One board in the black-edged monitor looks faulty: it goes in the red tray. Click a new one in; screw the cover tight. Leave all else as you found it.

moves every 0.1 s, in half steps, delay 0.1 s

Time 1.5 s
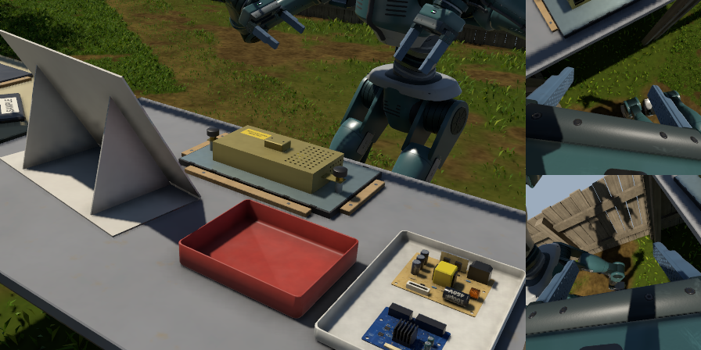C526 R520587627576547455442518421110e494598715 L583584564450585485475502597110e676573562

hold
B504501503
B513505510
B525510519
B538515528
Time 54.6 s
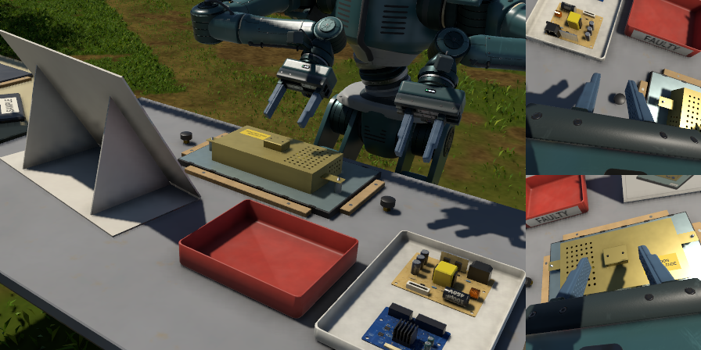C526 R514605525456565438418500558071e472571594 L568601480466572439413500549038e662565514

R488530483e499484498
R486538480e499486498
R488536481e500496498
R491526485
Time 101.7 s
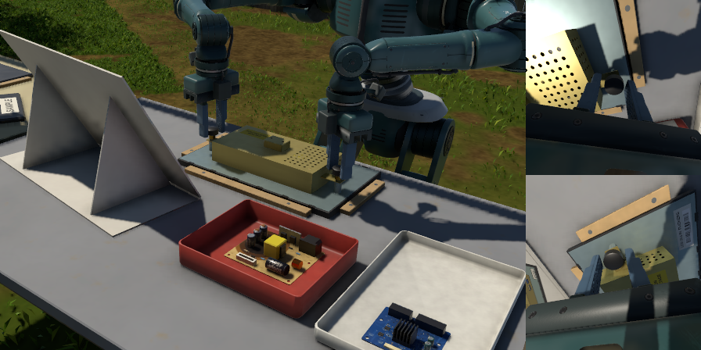C526 R477619539500600500572500569035e459561612 L539618496500600500546500411035e615557503

R500500500500392500500 L500500500500390500500e498496500
R500500500500386500500 L500500500498386500500
R500500502500384500500 L500500500498386500500
R500500500500386500500 L500500502500388502500
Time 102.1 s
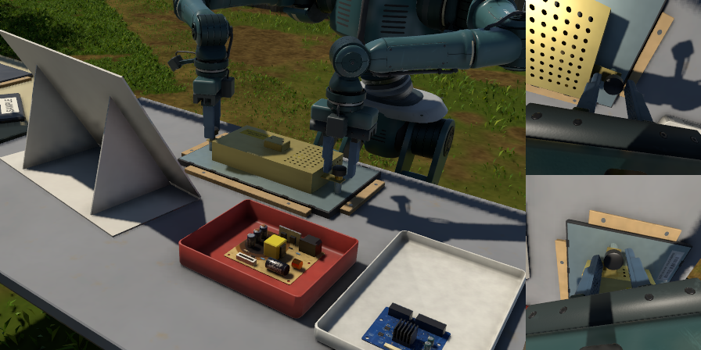C526 R477619539500600500508500600035e458561612 L539618496500600500593500465035e614556503

R500500500498386500500 L500500500500386502500
R500500500498388500500e498490500 L500500500500386500500e500496498
R500500500498388501500 L500500500498386500500
R500500500500384502500 L500500500498384500500
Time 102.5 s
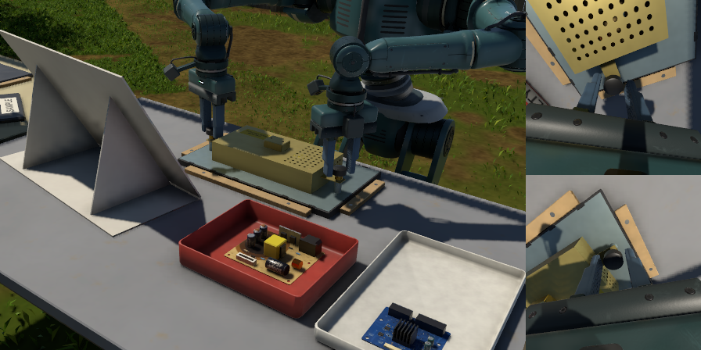C526 R477619539500600500432500573035e458560612 L539618496500600500590500545035e614556503

R500500500500384500500 L500498500498384501500
R500500500500386500500 L500500500500386502500
R500500500498386500500 L500500500500386500500
R500500500498384500500 L500500500500384500500e500496500
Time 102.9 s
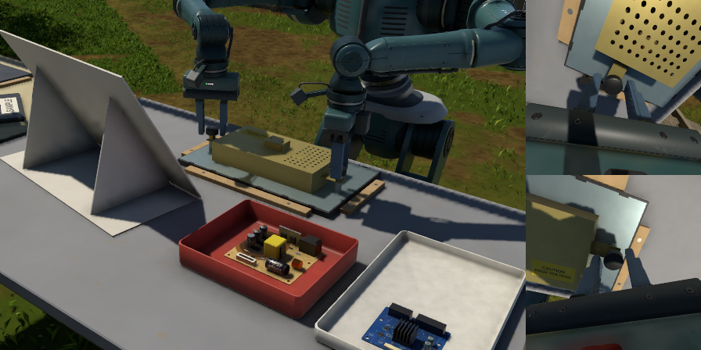C526 R477619539500600500400500499035e458560612 L539617496500600500527500596035e615556503

R500500500500386500500 L500500500498386500500
R500500500500386500500 L500502500498386500500
R500502500500386500500 L500502500498388500500
R500500500500386500500 L500500500500386502500e502494500
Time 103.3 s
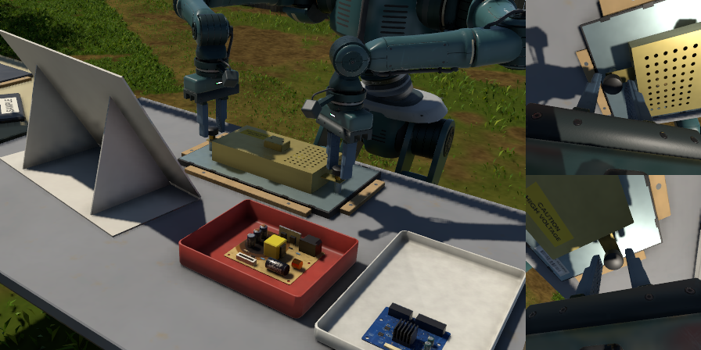C526 R477619539500600500435500424035e458560612 L539618496500600500446500584035e614556503

R500500500500386500500 L500500500500386502500
R500500500498386500500 L502500500498386500500
R500500500498386500500 L500500500498386500500
R500500500500386500500 L500500500500386500500
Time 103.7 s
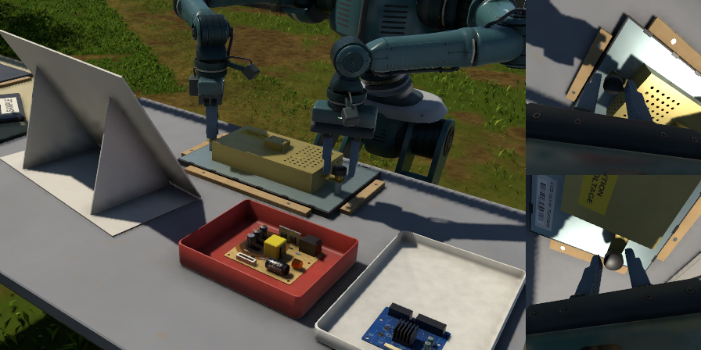C526 R477619539500600500513500401035e458560612 L540618496500600500401500516035e615555503

R500500500500386500500 L500500500500386500500
R500500500500386500500 L500500500500386500500
R500500500498386500500e500494500 L500500500498386500500e500492502
R500500500498394500500 L500500500498394500500
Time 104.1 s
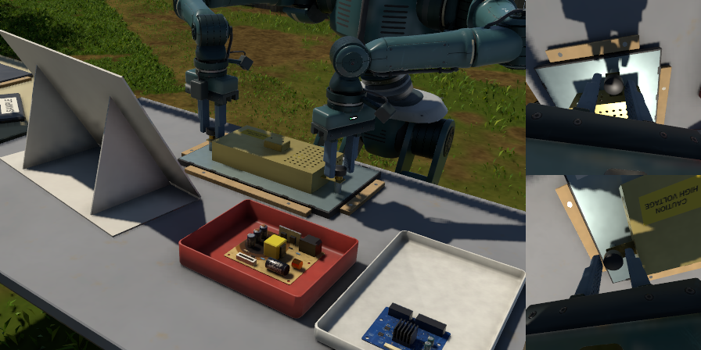C526 R477619539500600500582500443035e458560612 L539618496500600500422500437035e614556503

R500500500500432502500 L500498500500432500500
R500500500
L500500500500496500500
hold
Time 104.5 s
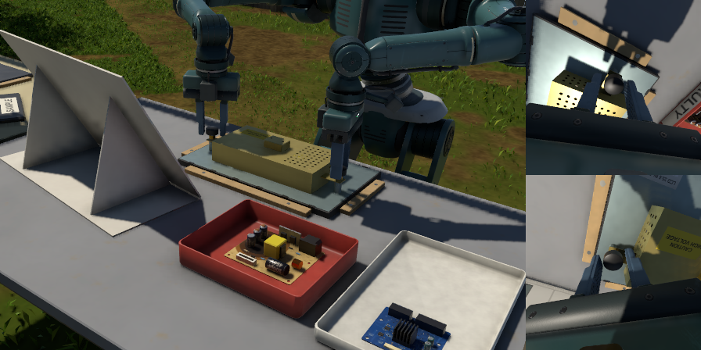C526 R477619539500600500600500491035e458559612 L540617496500600500463500407035e614555503

hold
R500500500500500500465 L500500500500500500465
hold
hold
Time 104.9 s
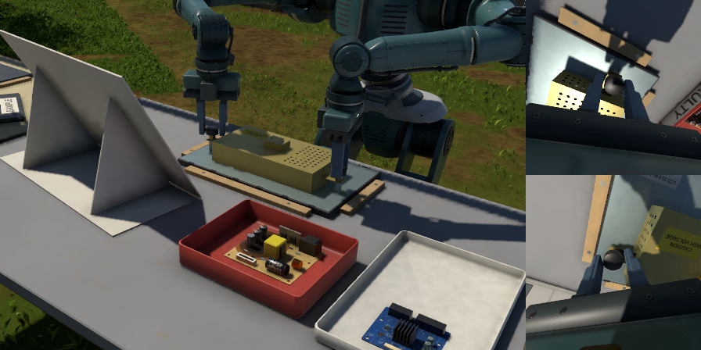C526 R477619539500600500600500490028e458559612 L539618496500600500463500407026e614555503

hold
R500500500500508498500 L500500502500508500500
R500500500500546498500 L500500502500548500500
R500500500500588500500 L500500500502590500500
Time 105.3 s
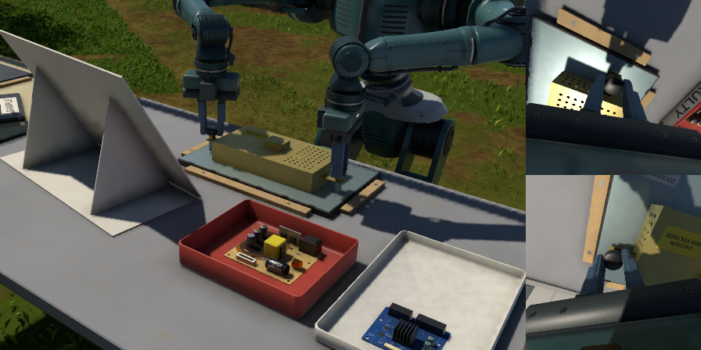C526 R477619539500600500599500485025e458559612 L539618496500600500457500410025e614555503

R500500500500610500500 L500500500502610500500
R500500500500614498500 L500500500502614500500
R500500500500614498500 L500500500502614499500
R500500500500616500500 L500500500502614499500
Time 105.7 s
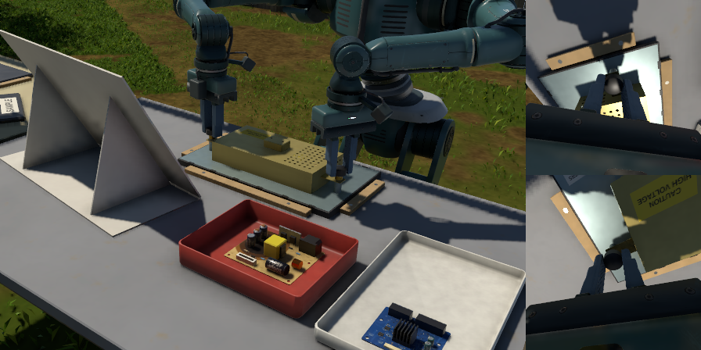C526 R477619539500600500559500419025e458560612 L540618496500600500406500467025e615555503

R500500500500616500500e500496498 L500500500502614499500
R500500500500614498500 L500500500500614498500
R500500500500614498500 L500500500500616498500
R500500500500614498500 L500500500500616498500
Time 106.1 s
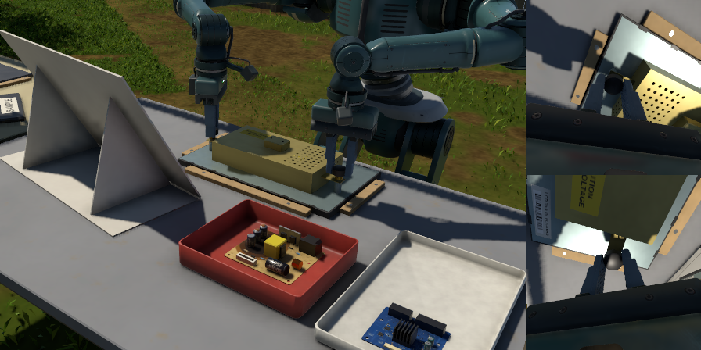C526 R477619539500600500479500402025e458559612 L540618496500600500412500547025e615556503

R500500500500616498500 L500500500500616498500
R500500500500616498500 L500500500500614498500
R500500500500614498500 L498500501500614498500e498496500
R500500500500614498500 L498500501502614499500
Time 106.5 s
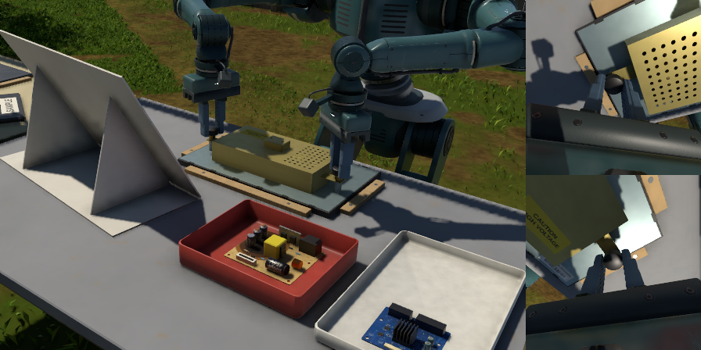C526 R477619539499600500413499450025e458560612 L540618496500600500477500597025e615556503

R500500500500614498500e501498496 L498500501502614499500
R500500500500616498500 L498500501502616499500
R500500500500614498500 L498500501502614499500
R500500500500614498500 L500500502502614499500
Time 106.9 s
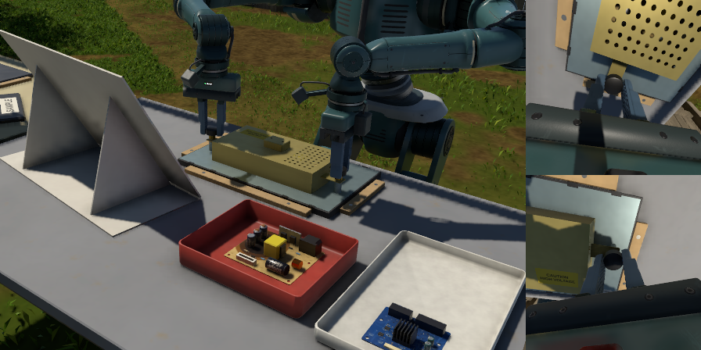C526 R477619539499600500405499531025e458560612 L540618496500600499556501583025e615556503

R500500500500614498500 L500500502502614499500
R500500500500612498500e500500498 L500500502502614499500
R500500500500614498500 L500500502503616497500
R500500500500614498500 L500500502503614497500e496496499
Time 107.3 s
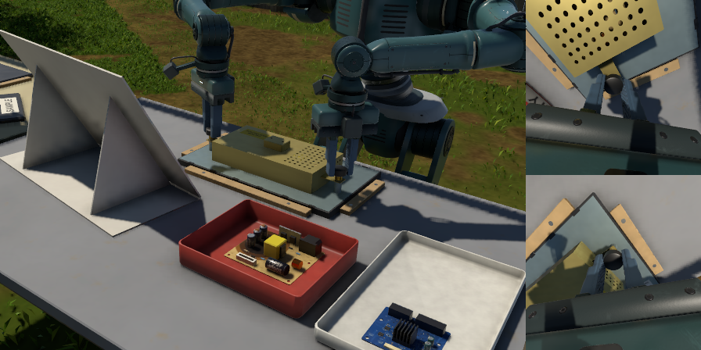C526 R477619539499600500459499591025e459561612 L540618496499600499599501513025e615557503

R500500500500614498500 L500500502503612497500
R500500500500616498500 L500500502500616498500
R500500500500616498500 L500500502500616498500
R500500500500608500500e500498502 L500500502500608498500
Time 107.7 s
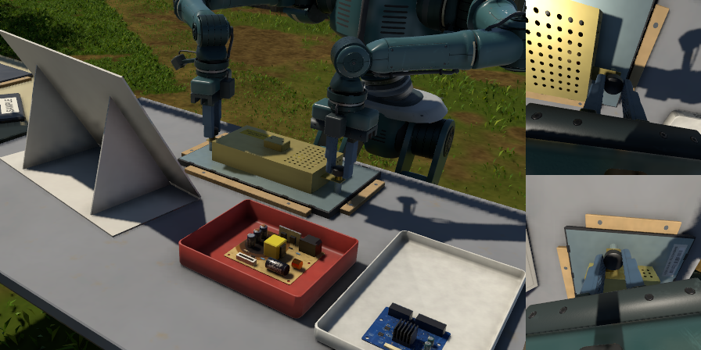C526 R477619539499600500540500592025e459561612 L539618496499600500576501435025e615557503

R500500500500568500500 L500500502500568498500
R500500500500526500500 L500500502500526498500
hold
hold
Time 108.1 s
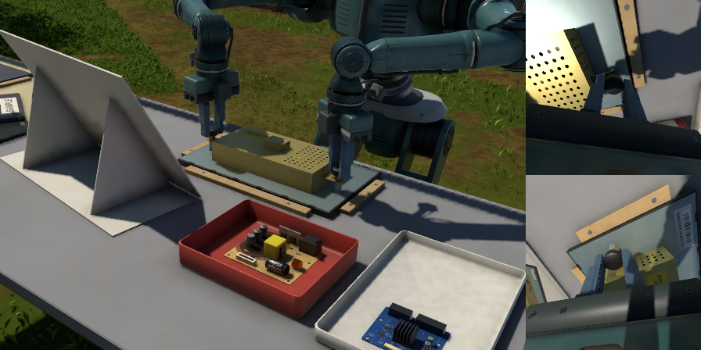C526 R477619539500600500574500568025e459561612 L539618496499600500544500410025e615557503

R500500500500500500510 L500500502500498498510
hold
hold
hold
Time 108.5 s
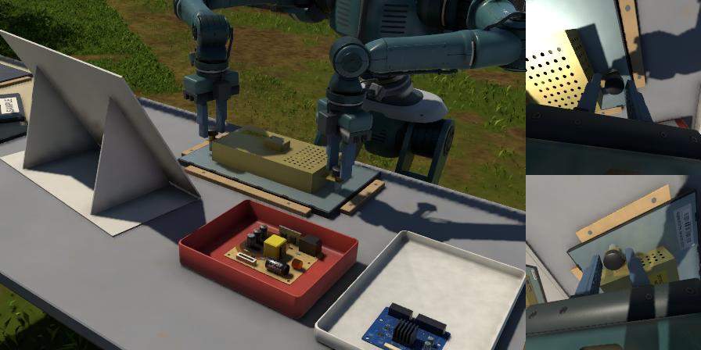C526 R477619539500600500574500567035e459561612 L539618496500600500544500410035e614557503

R500500500500492500500 L500500498500492500500
R500500500500452500500 L500500498498454500500
R500500500498410500500 L500500500498412500500
R500500500498390500500 L500500502500390502500
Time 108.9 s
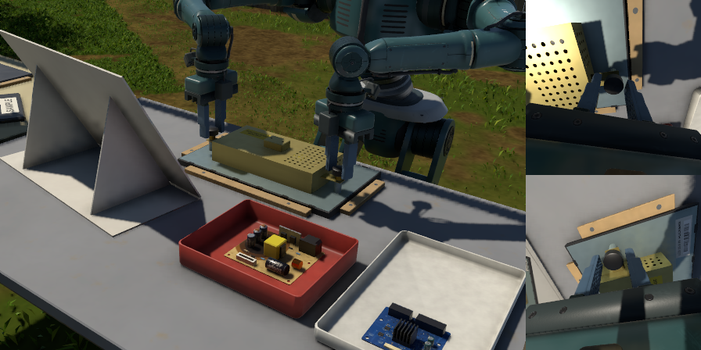C526 R477619539500600500556500583035e459561612 L539618496500600500563500423035e614557503

R500500500500388500500 L500500500500386502500e500496498
R500500500500386500500 L500500498498386500500
R500500500500384500500 L500500500498384500500
R500500500500386500500 L502500500500386500500
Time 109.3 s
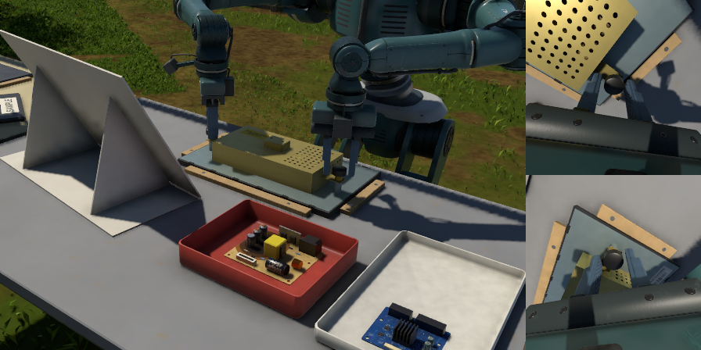C526 R477619539500600500477500597035e458561612 L539618496500600500600500495035e614556503

R500500500500386500500e500494500 L502500500500386502500
R500500500498386500500 L500500500500386502500
R498500500498384500500 L500500500498386500500
R500500500498384500500 L500500500498386500500e496496499
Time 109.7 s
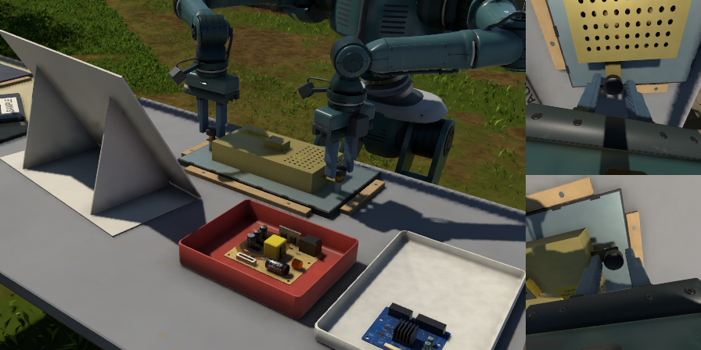C526 R477619539500600500412500548035e459560612 L540618496500600500571500571035e615557503

R500500500500388500500 L500500500500386500500
R500500500500386502500 L500500500500384502500
R500500500498386500500 L500502500498386500500
R500500500498384500500 L500500500498386500500e498496500
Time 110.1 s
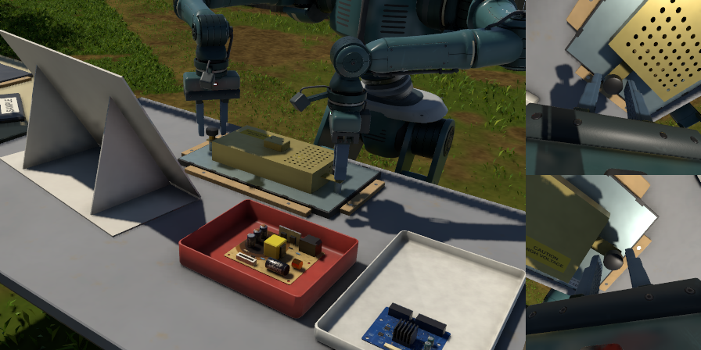C526 R477619539500600500405500467035e459560612 L540618496500600500495500600035e615556503

R500500500500386500500 L500500502500386500500
R500500500500384500500 L500500500500384502500
R500500500500386500500 L500500500498386500500
R500500500498386500500 L500500500498386500500
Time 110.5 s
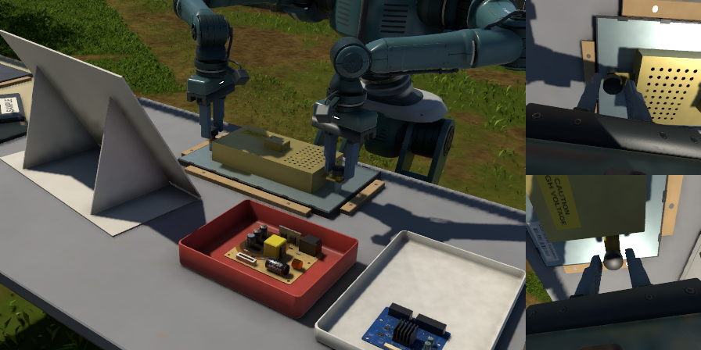C526 R477619539500600500461500408035e459560612 L540618496500600500423500564035e615556503

R500500500498384500500 L500500500498384500500
R500500500500386500500e500494498 L500500500500384500500e500488502
R500500500500386500500 L500500500500386502500
R500500500500386500500 L500498500498388500500
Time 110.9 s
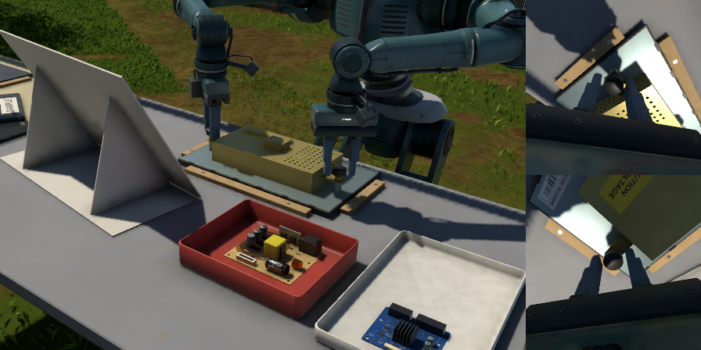C526 R477620539500600500542500409035e458560612 L540618496500600500401500485035e614555503

R500500500498386500500 L500498500498386500500
R500500500498386500500 L498500500498384500500
R500500500500392500500 L500502500500392502500
R500500500500430502500 L500500500500432500500
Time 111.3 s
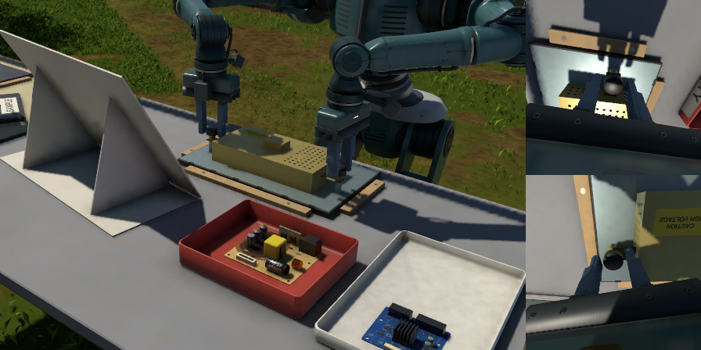C526 R477619539501600500595499470035e458560612 L539618496500600500444500417035e614555503

L500500500500474500500
R500500502500496500500
hold
hold
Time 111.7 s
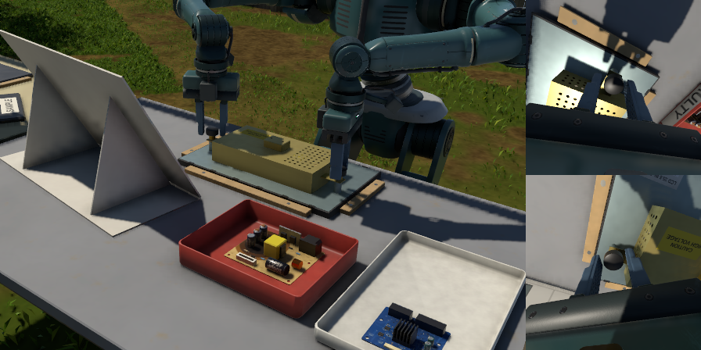C526 R477619539500600500600500491035e458560612 L539618496500600500463500407035e614555503

hold
hold
R500500498500500500465 L500500500500500500465
hold
R500500500
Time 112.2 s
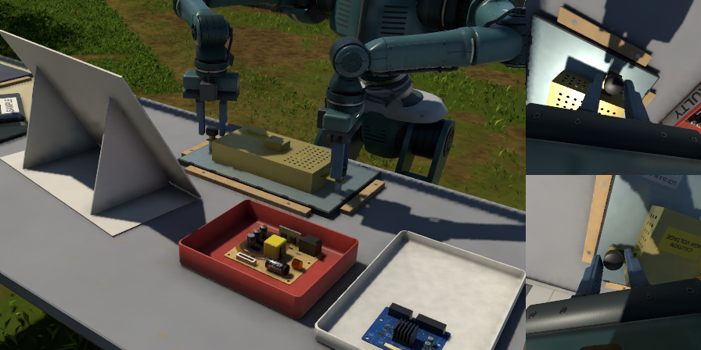C526 R477619539500600500600500491028e458560612 L539618496500600500463500407026e614555503

hold
hold
hold
R500500500500526500500 L502500500500524500500
R500500500500570500500e500496498 L502500500500570500500
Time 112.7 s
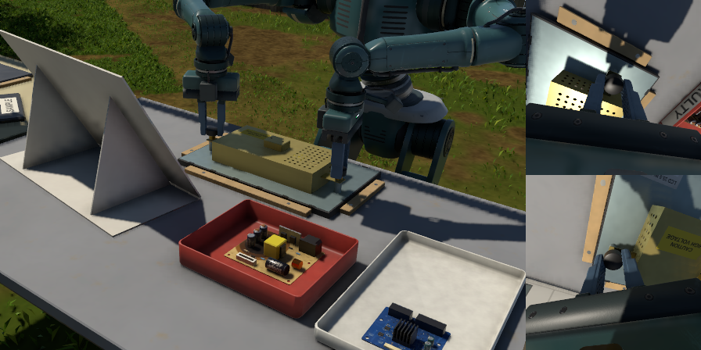C526 R477619539500600500599500489025e458560612 L539618496500600500461500408025e614555503

R500500500500602500500 L502500500502602499500
R500500500500612500500 L500500500502614499500
R500500500500614500500 L500500500502614499500
R500500500500616498500 L500500500502614499500
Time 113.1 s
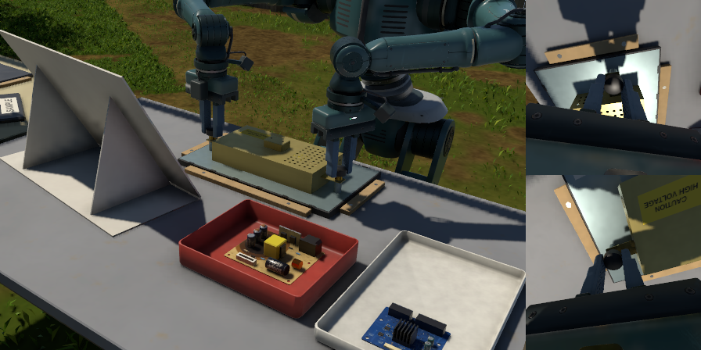C526 R477619539500600500567500426025e458559612 L539618496499600499410499457025e615555503

R502500500500616498500 L500500500502616499500
R502500500500614498500e500498498 L500500500502616499500
R502500500502614499500 L500500500500614498500
R502500500502614499500 L500500500500612498500
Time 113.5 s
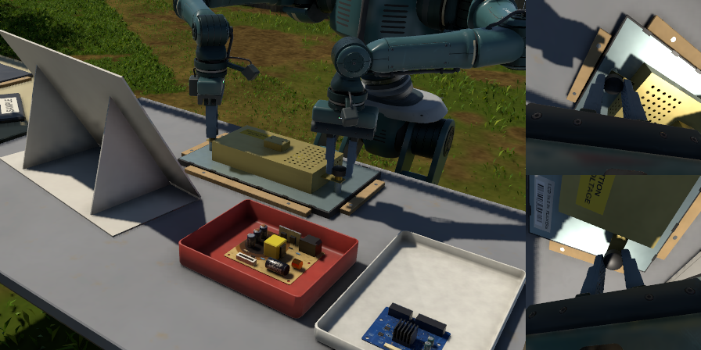C526 R477619539500600500490500401025e458560612 L540618496499600500408499539025e615556503

R500500500500614498500 L498500500500614498500
R500500500500614498500 L498500500500616498500
R500500500500616498500 L498500500500616498500
R500500500500614498500e501498496 L498500500500614498500
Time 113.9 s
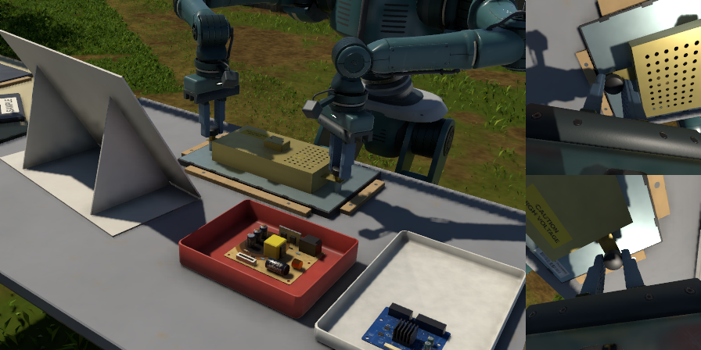C526 R477620539499600500419499441025e458560612 L540618496499600500467499594025e615556503

R500500500500614498500 L498500501500614498500
R500500500500616498500 L498500501500616498500
R500500500500614498500 L498500501500614498500e496494499
R500500500500614498500 L498500501500614498500
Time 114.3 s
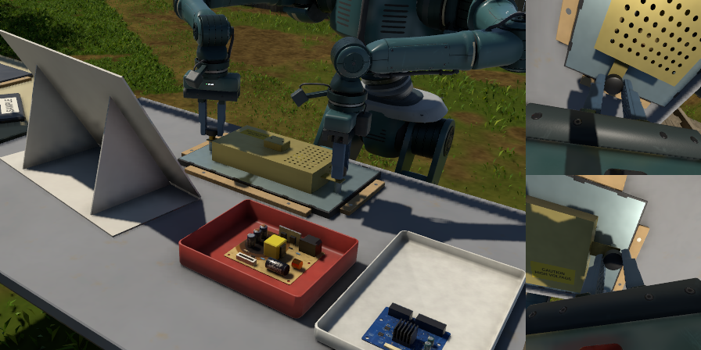C526 R477620539499600500402499521025e458560612 L540618496500600500548500588025e615557503

R500500500500614498500 L498500501500614498500
R500500500500614498500 L498500501502616499500
R500500500499614498500e500498498 L500500502502616499500
R500500500499614498500 L500500502502614499500
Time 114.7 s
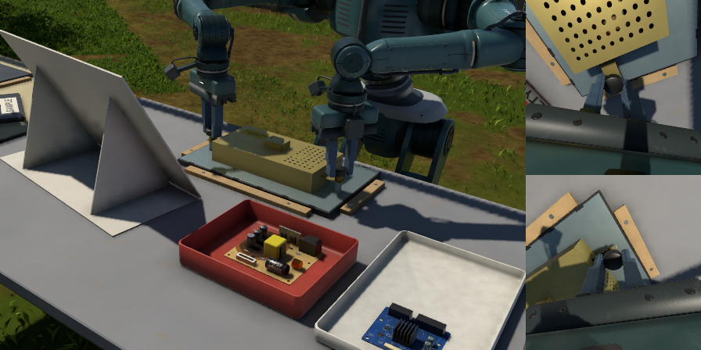C526 R477620539499600500450499586025e459561612 L540618496500600499597501523025e615556503

R500500500499616498500 L500500502502614499500
R500500500500616498500 L500500502503614497500
R500500500500614500500 L500500502503614497500
R500500500500614500500 L500500502500614498500
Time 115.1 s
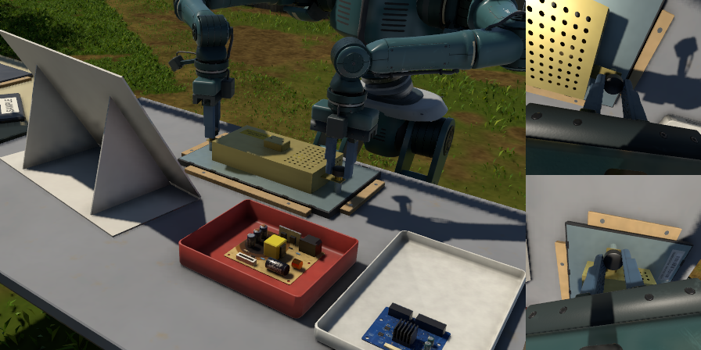C526 R477620539500600500531500595025e459561612 L539618496499600500583501444025e615556503

R500500500500590500500e498496500 L500500502500590498500
R500500500500544500500 L500500502500546498500e496498499
hold
hold
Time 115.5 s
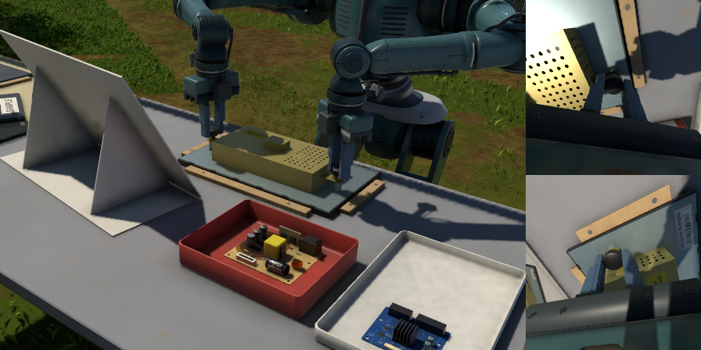C526 R477620539500600500573500568025e458561612 L539618496499600500544500410025e615557503

R500500500500500500500
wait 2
R500500500500500500510 L501500502500500498510
hold
L500500500
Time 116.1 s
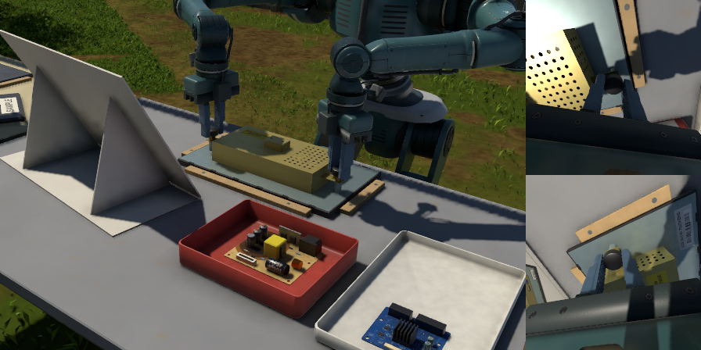C526 R477620539500600500573500568027e458560612 L539618496500600500544501410029e615556503

hold
R500500500500474500500 L500500498498474500500
R500500500500430500500 L500500500498430500500
R500500500500398500500 L500500500500398500500
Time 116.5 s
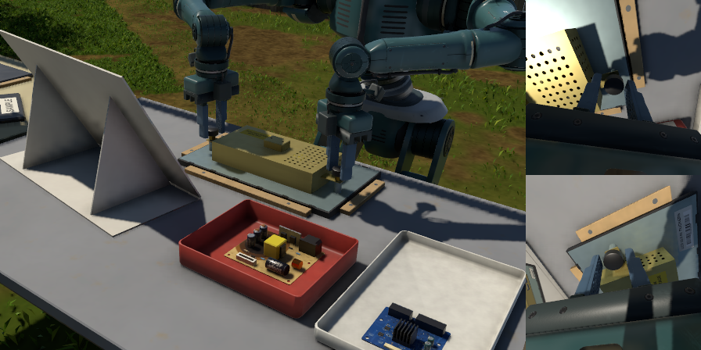C526 R477620539500600500569500573035e458560612 L539618496500600500550500413035e614556503

R500500500500388500500 L500500500500386502500
R500500500498386500500 L500500500498384501500
R500500500498386500500 L500500500498386500500
R500500500500386500500 L500500500500386500500e500496498
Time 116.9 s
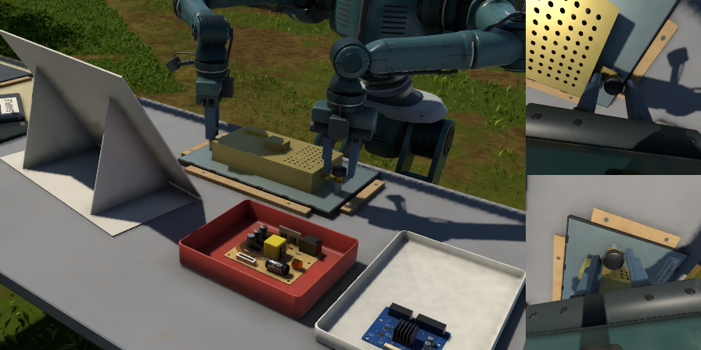C526 R477620539500600500498500600035e458560612 L540618496500600500597500474035e615557503

R500500500500386500500 L500500500500386502500
R500500500500384500500 L500500500498386501500
R500500500498384500500 L500500500500386500500
R500500500498386500500 L500500500500386500500
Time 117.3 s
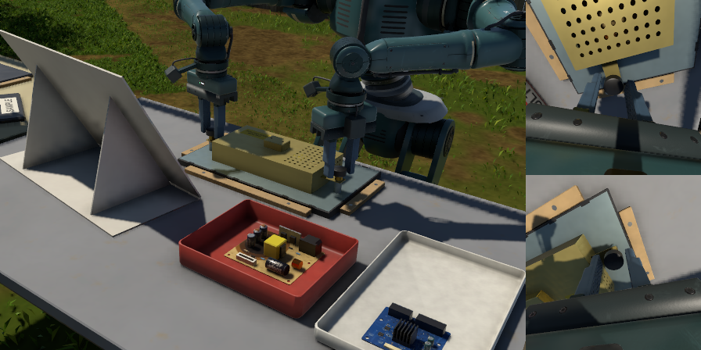C526 R477620539500600500424500565035e459560612 L540618496500600500584500554035e615556503

R500500500498386500500 L500500500500384500500e500496498
R500500500500386502500 L500500500498384500500
R500500502500386502500 L500500500498386500500
R500500500500386500500 L500500500498386500500
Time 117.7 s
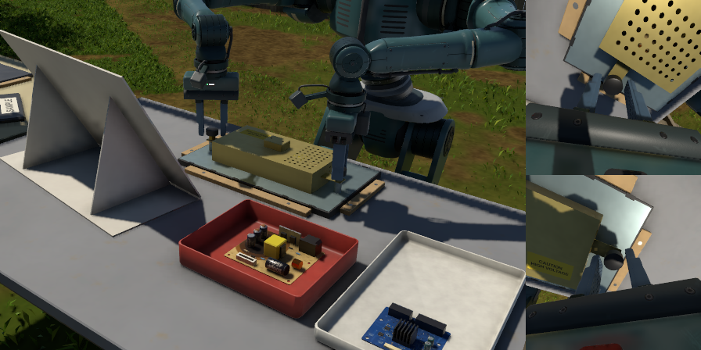C526 R477620539500600500401500488035e458560612 L539618496500600500516500599035e614556503

R500500500500386500500 L500500500498386501500
R500500500498384500500 L500500500498386501500
R500500500498384500500 L500500500500384500500
R500500500500388500500e501492496 L500500500500386500500e500488502
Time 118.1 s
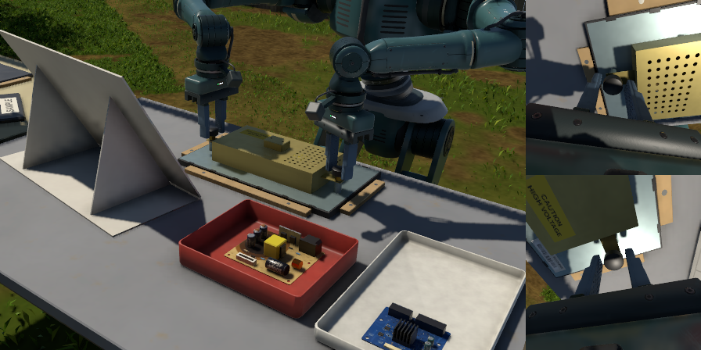C526 R477620539500600500443500418035e458560612 L539618496500600500437500578035e615557503

R500500500500386500500 L500500500498386500500
R500498500500386500500 L500498500498386500500
R500500500500386500500 L500498502500386502500
R500502500500386500500 L500500500500386502500
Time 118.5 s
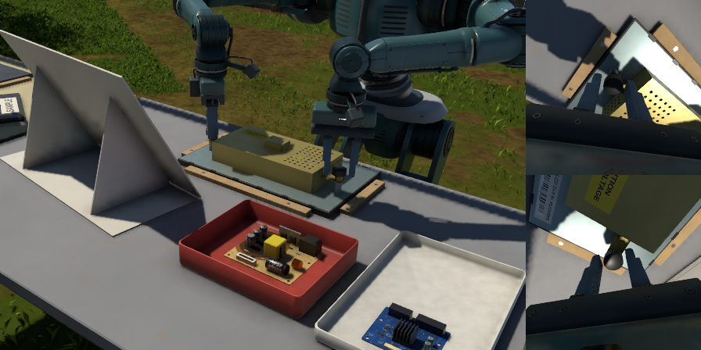C526 R477619539500600500523500403035e458559612 L539618496500600500400500506035e614555503

R500500500500384500500 L500502500498384500500
R500500500498386500500 L500500500498388500500
R500500500498386500500 L500500500500386500500
R500500500500412500500 L500500500500410500500
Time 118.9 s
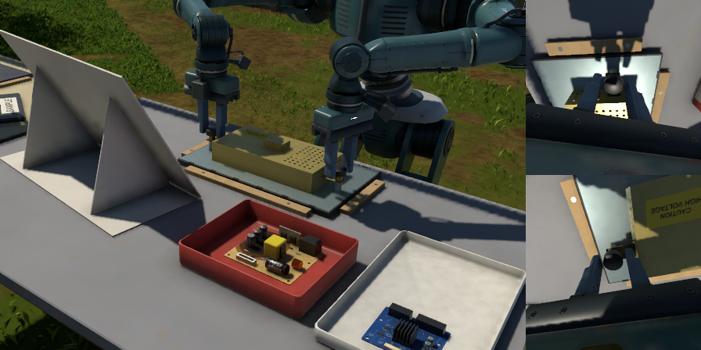C526 R477620539500600500588500452035e458560612 L539618496500600500429500430035e614555503

R500500500500454500500 L500500500500454500500
L500500500
hold
hold
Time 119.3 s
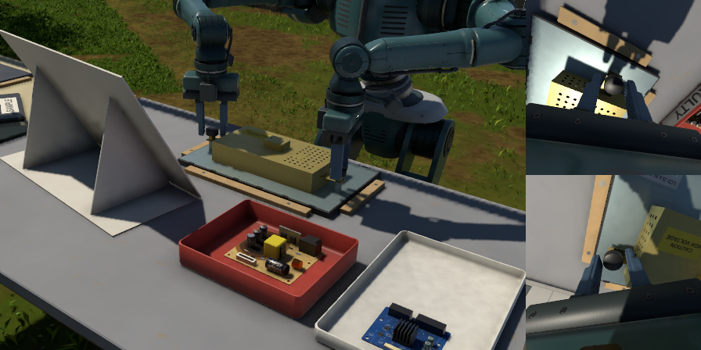C526 R477620539501600500600499491035e458560612 L539618496500600500463500407035e614556503

L500500500500500500500
R500500500500500500465 L500500500500500500465
hold
hold
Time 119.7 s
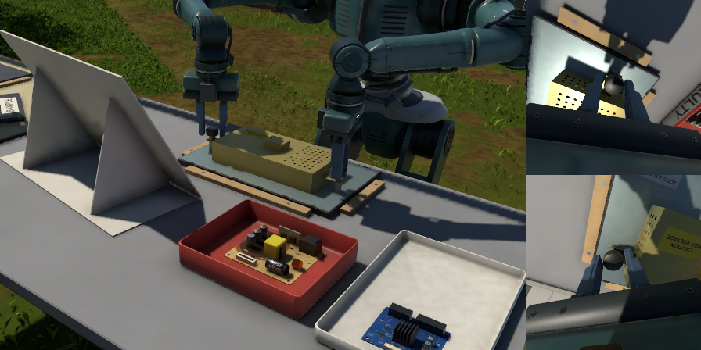C526 R477620539501600500600499491029e458560612 L539618496500600500463500407027e614556503

hold
R500498500500508500500 L502500500500508500500
R500500500500546500500e501494496 L502500500500546500500
R500500500502588500500 L502500500500588498500
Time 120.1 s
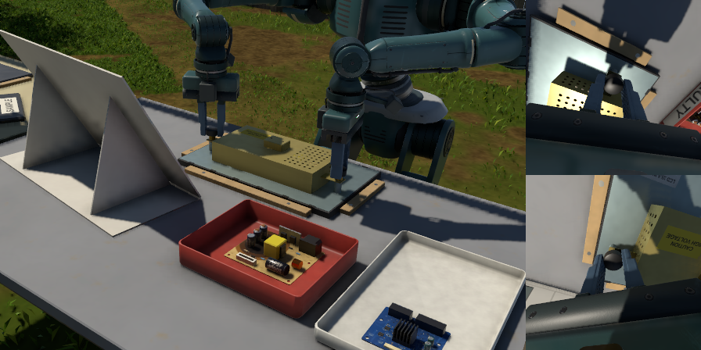C526 R477620539500600500599500485025e458560612 L539618496500600500457500410025e614556503

R500500500502610500500 L500500500502610499500
R500500500502614500500 L500500500502614499500
R500500500502616500500 L500500500502616499500
R500500500502614500500e500502500 L500500500502614499500e498496500
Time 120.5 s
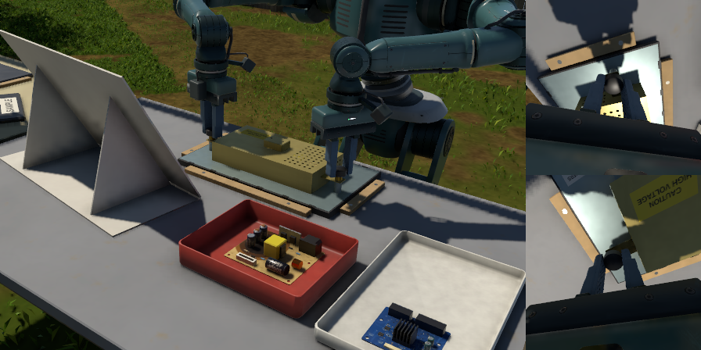C526 R477620539500600500558500419025e458559612 L540618496499600500406499467025e615556503

R500500500502614500500 L500500500500612498500
R500500500502614499500 L500500500500614498500
R500500500502614499500 L500500500500616498500
R500500500502614499500e500492500 L498500500500614498500
